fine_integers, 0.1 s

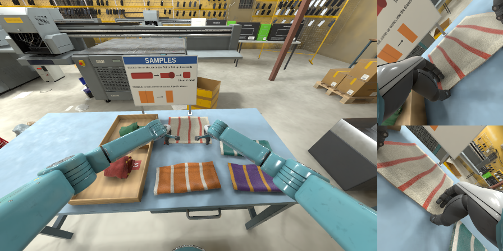R 630 -105 837, 6 0 -100, 100 0 6, 33, tips 15 23 125, 21 72 125, 4 70 125. L 631 117 836, 6 0 -100, -100 1 -6, 34, tips 15 -21 124, 21 -69 126, 4 -70 125. Base. Head 0 42. Camera 145 0 1383, 74 0 -67, 0 -100 0
62982,-10526,83653,21899,21959,693,3323,1512,2263,12470,2082,7167,12543,401,7006,12540,63108,11668,83636,-21846,21989,-650,3391,1496,-2086,12445,2116,-6939,12560,412,-7014,12511,0,0,0,-11,7346

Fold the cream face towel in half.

63402,-10575,83357,21882,21842,820,2410,1509,2740,12471,2118,6705,12561,401,6502,12540,63459,11772,83239,-21876,21829,-778,2428,1494,-2540,12461,2117,-6344,12562,412,-6514,12518,9,-6,0,7,7328
